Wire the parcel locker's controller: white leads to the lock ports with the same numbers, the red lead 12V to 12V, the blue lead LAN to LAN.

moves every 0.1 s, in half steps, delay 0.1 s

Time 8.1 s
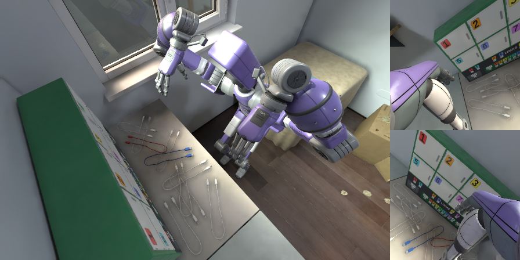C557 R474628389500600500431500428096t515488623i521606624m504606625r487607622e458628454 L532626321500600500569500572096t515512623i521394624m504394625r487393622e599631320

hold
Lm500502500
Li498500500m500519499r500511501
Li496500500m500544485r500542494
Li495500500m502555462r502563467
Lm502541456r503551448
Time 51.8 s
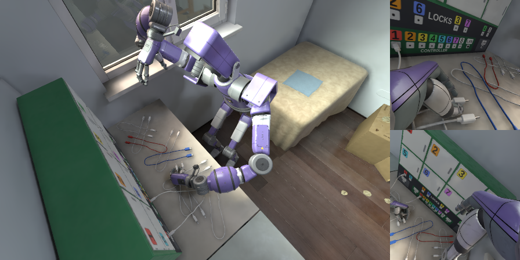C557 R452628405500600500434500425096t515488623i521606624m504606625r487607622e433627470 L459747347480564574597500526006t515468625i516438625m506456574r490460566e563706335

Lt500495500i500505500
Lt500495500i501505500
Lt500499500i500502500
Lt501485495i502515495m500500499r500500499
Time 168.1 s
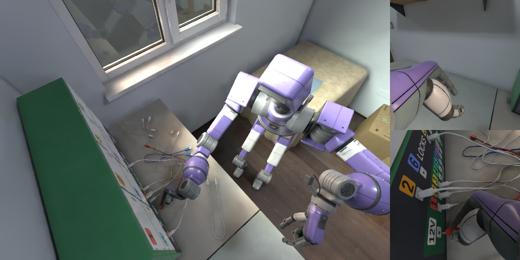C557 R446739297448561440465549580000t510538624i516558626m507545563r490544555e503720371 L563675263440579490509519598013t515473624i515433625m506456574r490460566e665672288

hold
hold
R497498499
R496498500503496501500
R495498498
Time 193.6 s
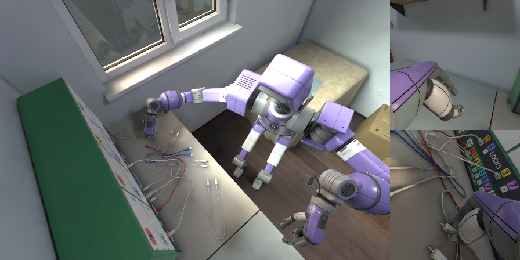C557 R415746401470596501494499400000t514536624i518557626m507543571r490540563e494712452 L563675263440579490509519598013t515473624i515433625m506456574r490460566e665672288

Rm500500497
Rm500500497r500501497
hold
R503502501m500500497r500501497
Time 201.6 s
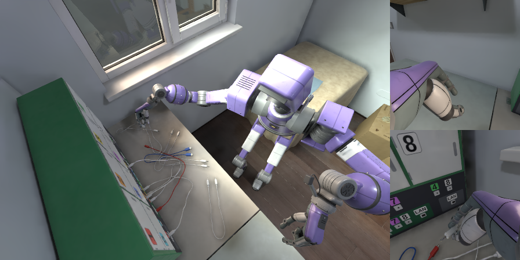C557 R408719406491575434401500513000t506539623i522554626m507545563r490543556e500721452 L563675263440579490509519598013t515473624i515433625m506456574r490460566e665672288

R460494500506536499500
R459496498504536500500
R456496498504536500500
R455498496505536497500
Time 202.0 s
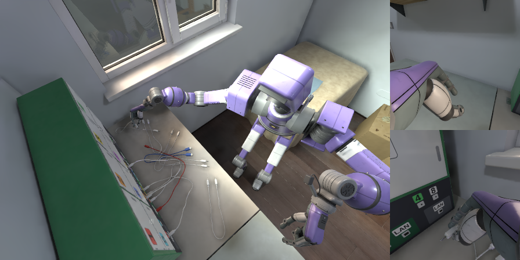C557 R398718406475577442408500539000t506539623i522554626m507545563r490543556e496718449 L563675263440579490509519598013t515473624i515433625m506456574r490460566e665672288

R455498496505536497500
R451498496505538497500
R449498492504536498500
R444500488504536498500
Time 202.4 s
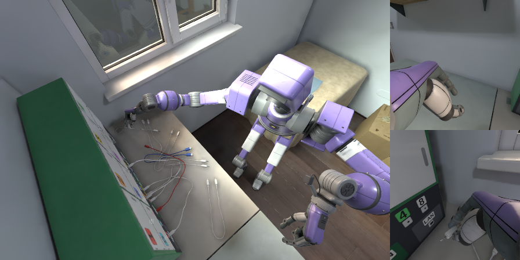C557 R386718405461580454423500564000t506539623i522554626m507545563r490543556e487711441 L563675263440579490509519598013t515473624i515433625m506456574r490460566e665672288

R443506484504536495500
R444506479503532496500
R451508473504526498500
R462510474502516499500
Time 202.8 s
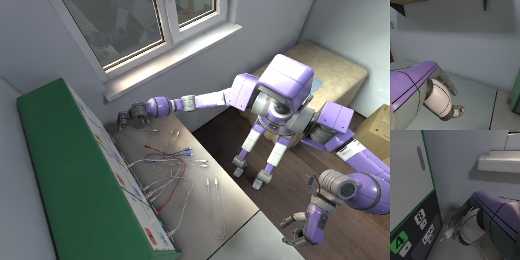C557 R374719402454582466440500580000t506539623i522554626m507545563r490543556e478703425 L563675263440579490509519598013t515473624i515433625m506456574r490460566e665672288

R473508478502508499500
R486506487
hold
hold
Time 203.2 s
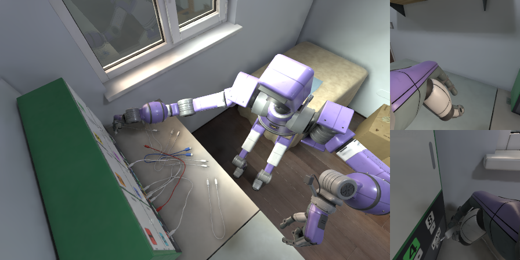C557 R371720399453583469443499582000t506539623i522554626m507545563r490543556e476700418 L563675263440579490509519598013t515473624i515433625m506456574r490460566e665672288

hold
hold
hold
hold
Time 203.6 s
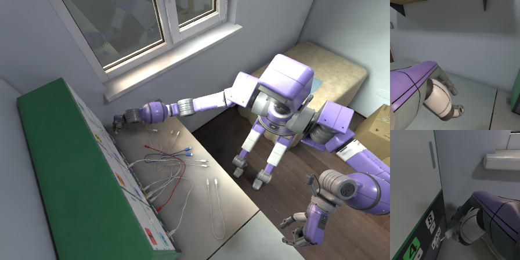C557 R371720399453583469443499582000t506539623i522554626m507545563r490543556e477700418 L563675263440579490509519598013t515473624i515433625m506456574r490460566e665672288

hold
hold
hold
hold
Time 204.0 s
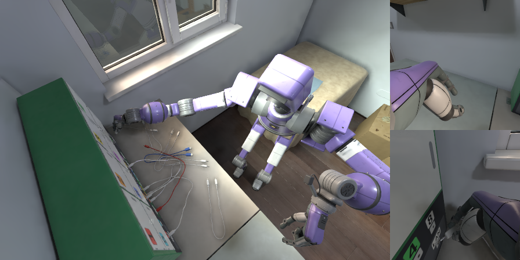C557 R371720399453583469443499582000t506539623i522554626m507545563r490543556e477701418 L563675263440579490509519598013t515473624i515433625m506456574r490460566e665672288

hold
hold
hold
hold
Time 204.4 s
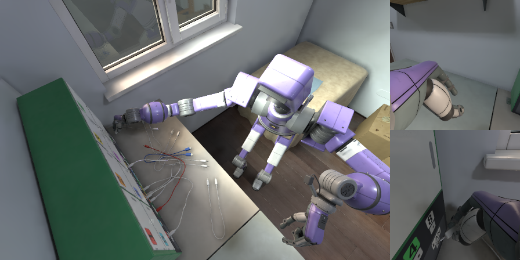C557 R371720399453583469443499582000t506539623i522554626m507545563r490543556e477701418 L563675263440579490509519598013t515473624i515433625m506456574r490460566e665672288

hold
hold
Rt510516494i498482492
Rt510513496i497485494
Rt510512497i498487495
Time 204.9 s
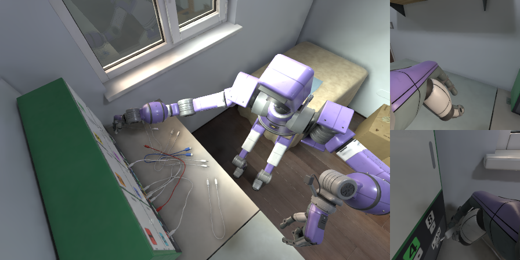C557 R371720399453583469443499582000t506538623i519555626m507545563r490543556e477701418 L563675263440579490509519598013t515473624i515433625m506456574r490460566e665672288

Rt509512497i501488495
Rt505512497
Rt502511497i501489496
Rt501511497
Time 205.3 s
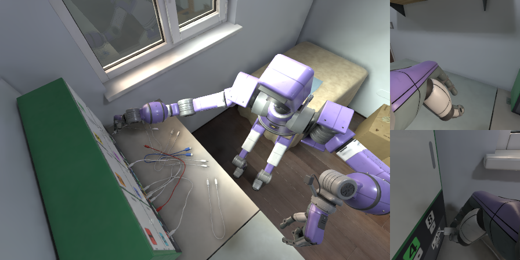C557 R371720399453583469443499582001t510535625i517556626m507545563r490543556e477701418 L563675263440579490509519598013t515473624i515433625m506456574r490460566e665672288

R497500499t502511497i501490497
R491502500498504496500t502510497
R489504501498508492500m500500501
R487502500499512489500r500500501
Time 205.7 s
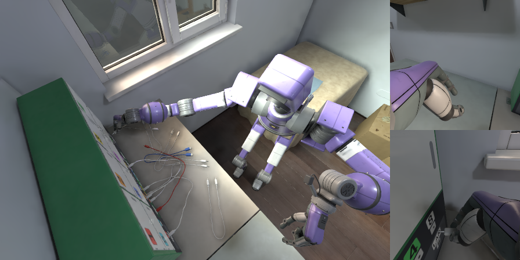C557 R370721399454583469444500583001t509535624i516556626m507545563r490543556e476699417 L563675263440579490509519598013t515473624i515433625m506456574r490460566e665672288

R488502499502510490500i501491497
R493500499502506495500
hold
hold
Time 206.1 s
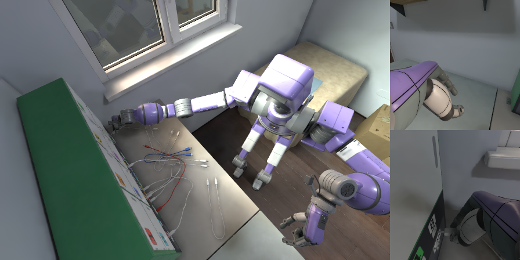C557 R368721399457586472450503586001t509535624i516556626m507545563r490543557e474691409 L563675263440579490509519598013t515473624i515433625m506456574r490460566e665672288

hold
R497500499
R496498500
R495498498
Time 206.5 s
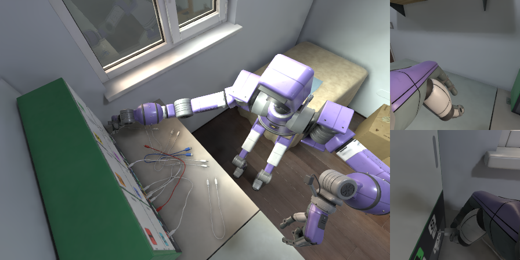C557 R367721399457586472450503586001t509535624i516556626m507545563r490543557e474690409 L563675263440579490509519598013t515473624i515433625m506456574r490460566e665672288

R495500498
R495502498
R495502498
hold
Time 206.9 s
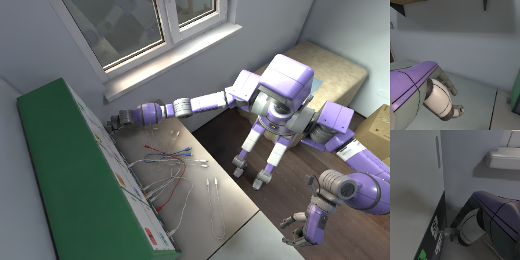C557 R366721399457586472450503586001t509535624i516556626m507545563r490543557e473688407 L563675263440579490509519598013t515473624i515433625m506456574r490460566e665672288

R496498497
hold
R499500498
hold
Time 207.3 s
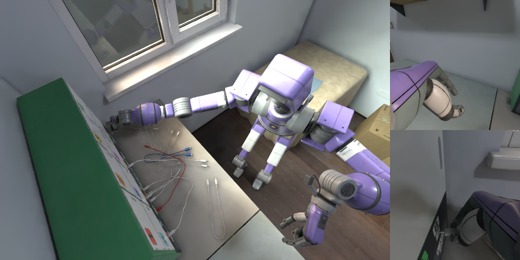C557 R366721398457586472450503586001t509535624i516556626m507545563r490543557e473686406 L563675263440579490509519598013t515473624i515433625m506456574r490460566e665672288

hold
hold
R501500497498500501500
R500500496497498504500
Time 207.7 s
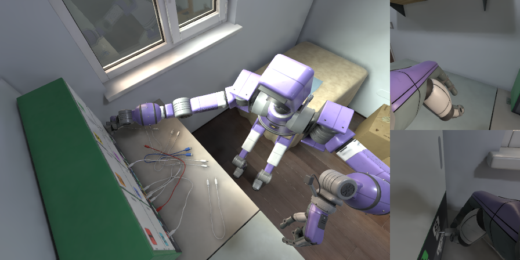C557 R366721398457586471450504586001t509535624i516556626m507545563r490543557e473686406 L563675263440579490509519598013t515473624i515433625m506456574r490460566e665672288

R500500496495496507500
R503498496494494510500
R503498496493490513500
R504500494492490515500
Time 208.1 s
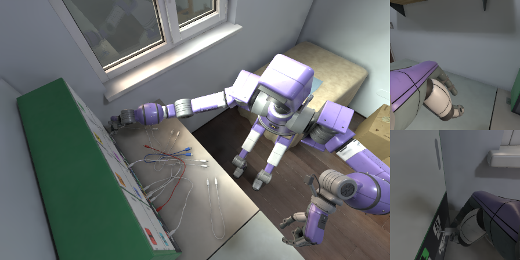C557 R366721397453582467447504585001t509535624i516557626m507545563r490543557e474692410 L563675263440579491509519598013t515473624i515433625m506456574r490460566e665672288

R504500494490490516500
R502500495490490516500
R500498496
R499500498497498504500
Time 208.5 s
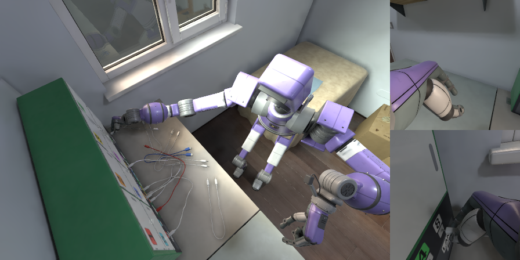C557 R367720396447574459441502581001t509535624i516557626m507545564r490543557e477702419 L563675263440579490509519598013t515473624i515433625m506456574r490460566e665672288

hold
hold
hold
hold
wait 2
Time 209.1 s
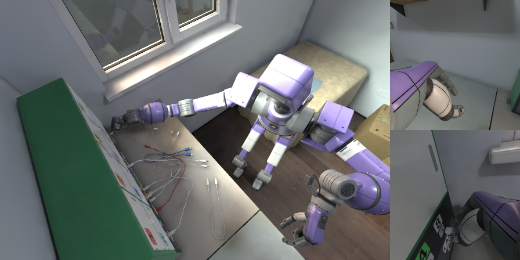C557 R366720396447574459441503581001t509535624i516557626m507545564r490543557e477702419 L563675263440579490509519598013t515473624i515433625m506456574r490460566e665672288

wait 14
R499500498497496504500
R498500496496494509500
R497500495494494510500
R497500495494494510500
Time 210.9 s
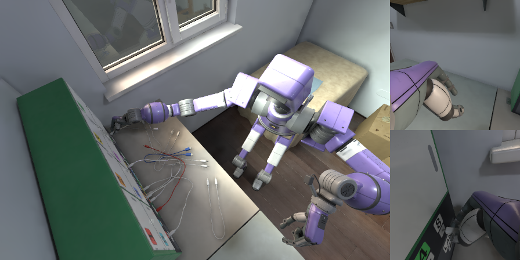C557 R366720396445571456439502579001t509535624i516557626m507545564r490543557e478704421 L563675263440579490509519598013t515473624i515433625m506456574r490460566e665672288

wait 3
Rt502507499i501492498
Rt501502499i501497499
Rt500499500i500501500
Rt500499500
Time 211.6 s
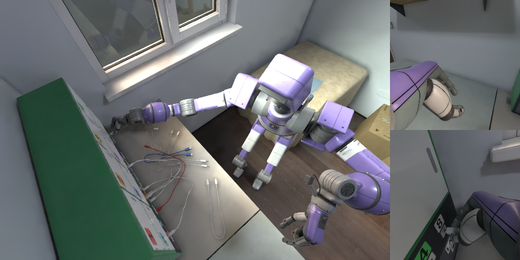C557 R366720395444568453437502578002t509535624i516558627m507545564r490543557e479705422 L563675263440579490509519598013t515473624i515433625m506456574r490460566e665672288

Rt500498500i499501500
Rt500497500i499502500
Rt501495500i499506499m500499502r500499501
Rt504494500i500508498m500500502r500498505
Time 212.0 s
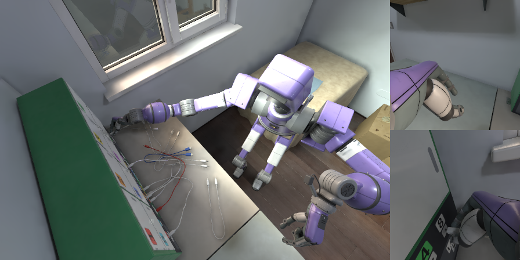C557 R366720395444568453437502578005t509533624i515560627m507545564r490543557e479705422 L563675263440579490509519598013t515473624i515433625m506456574r490460566e665672288

Rt505496500i500505499m500498505r500498506
Rt504498500m500497505r500498506
Rt503500500m500498505r500499504
Ri500499500m499499503r500500503
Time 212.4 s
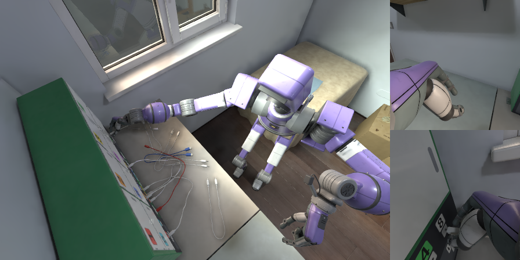C557 R366720395444568453437502578012t513528624i515567625m507543568r490541563e479705422 L563675263440579490509519598013t515473624i515433625m506456574r490460566e665672288

Rm499500502
Rm500500502
hold
R501500502m500501502
R508502507499498503500
R515506512496496506500
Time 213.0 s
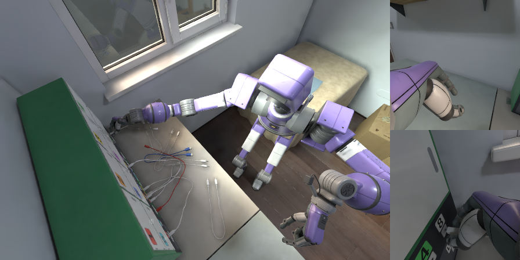C557 R366720395444568453436501577011t515528624i515566625m506542573r490541566e479706423 L563675263440579490509519598013t515473624i515433625m506456574r490460566e665672288

R520506517496496506500m500501501
R521506514496496506500e515516544
R513504509e510508529
hold
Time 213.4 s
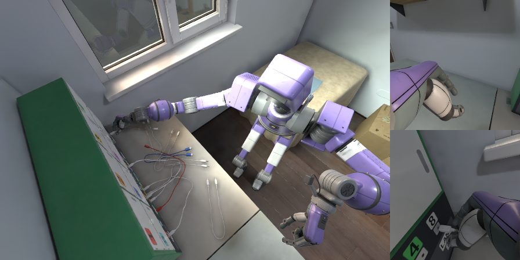C557 R370721398442564450435500576012t515528624i515566625m506543574r490541566e482709430 L563675263440579491509519598013t515473624i515433625m506456574r490460566e665672288

hold
hold
Rt500502500i500498500
Rt500504500i500495500
Rt500504500
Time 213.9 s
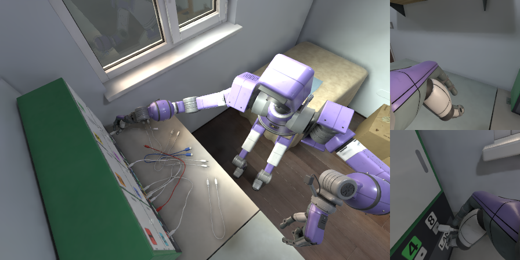C557 R370721398442564450434500576010t515529624i515565625m506543574r490541566e482709431 L563675263440579490509519598013t515473624i515433625m506456574r490460566e665672288

Rt500504500i500495500
Rt500504500i500495500
Ri501495500
Rt500504500i501495500
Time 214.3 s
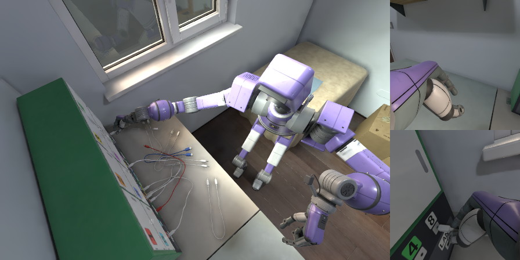C557 R370721398442564450434500576001t515534624i516558626m506543574r490541566e482709431 L563675263440579490509519598013t515473624i515433625m506456574r490460566e665672288

Rt500504500i501494500
Rt500504500i499500500
Rt500501500i500499499
Rt501509497i502489496m500500499r500500499
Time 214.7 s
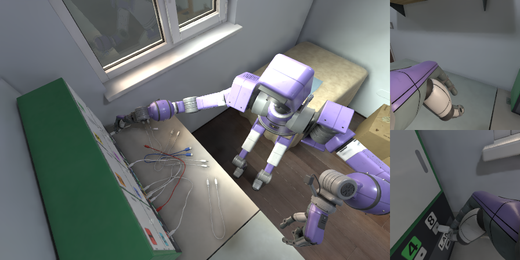C557 R370721398442564450434500576000t515537625i516557626m506543574r490541566e482709431 L563675263440579490509519598013t515473624i515433625m506456574r490460566e665672288

Rt501509497i502487496m500500497r500500498
Rt501510496i502487496r500500497
Rt501511496i502487495m500500497r500500497
Rt501513496i502487495m500500497r500500497
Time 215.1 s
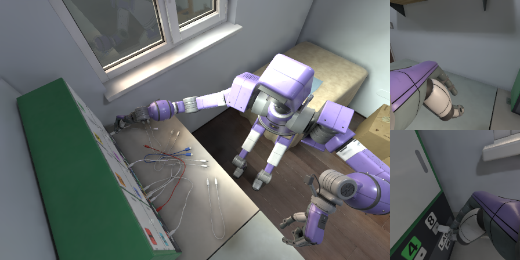C557 R370721398442564450435500576000t515537624i516553625m506543571r490541563e482709431 L563675263440579490509519598013t515473624i515433625m506456574r490460566e665672288

Rt501514495i502486494m500500497r500500497
Rt501515495i503485494m500500497
Rm500500497r500501497
R498500496
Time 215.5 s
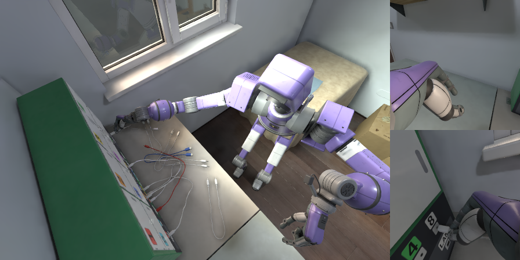C557 R370721398442564450435500576000t515537624i517553625m507544567r490541559e482709431 L563675263440579490509519598013t515473624i515433625m506456574r490460566e665672288

R496500493t501517494i502483493m500500497r500501497
R493500490t502519492i502481491r500501498
R491502487t502520492i502480491m500501498
R491502487t502522491i503479490
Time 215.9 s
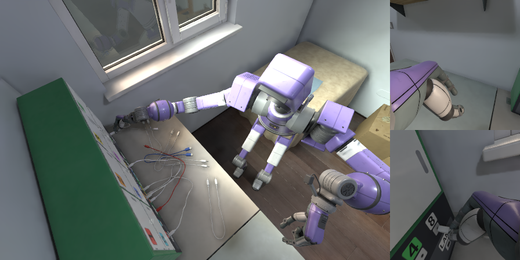C557 R369721398442564450435500576000t515537624i517553625m507544564r490542557e482709429 L563675263440579490509519598013t515473624i515433625m506456574r490460566e665672288

R492504484i504478490
R492506484t503523490i504477489m500500501r500500501
R491506482t504524490i505476488
Rt504526489i505475487
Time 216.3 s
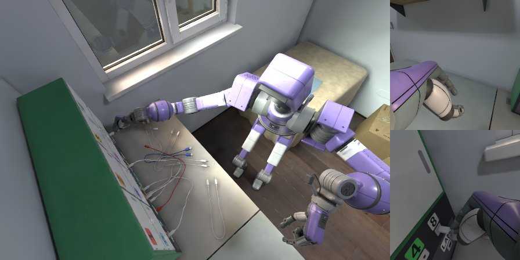C557 R369721397442565451435500576000t514538624i516553625m507544564r490542557e481708428 L564675264439579490509519598013t515473624i515433625m506456574r490460566e665672288

Rt504526488i505474486
Rt505527488i506473486
Rt505528487i506472485m500500499
Rt505529486i506471484r500500499
hold
Rt505530486i506470484
R495504491t504521491i504479490m500500502r500500502
R498502496t502504498i501498498m500498504r500499505
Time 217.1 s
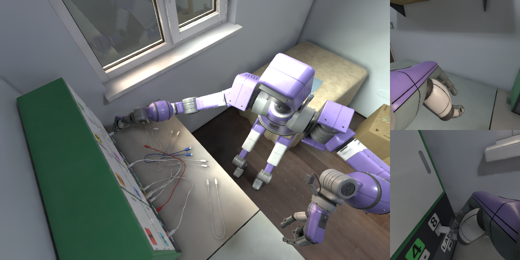C557 R369721397442565450435500576000t514538624i516553625m507544564r490542557e481708428 L564675264439579490509519598013t515473624i515433625m506456574r490460566e665672288

R498502496t501491500i499512500m500499505r500500507
Rt501489501i498514500m500500504r500499506
Rt501488501i498514500m500500503r500499505
Rt500495500i499507500m500500502
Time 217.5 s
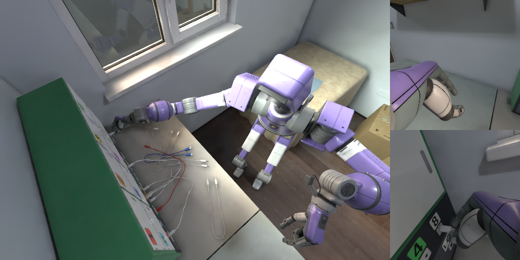C557 R368721397442564450434500575011t515528624i515566625m507543570r490541565e481709428 L563675263440579490509519598013t515473624i515433625m506456574r490460566e665672288

Rt500499500i500501500m500500502
Rt500501500i500498500m500500502
Rm500500502
Rm500500502
Rm499500502
Le494516496
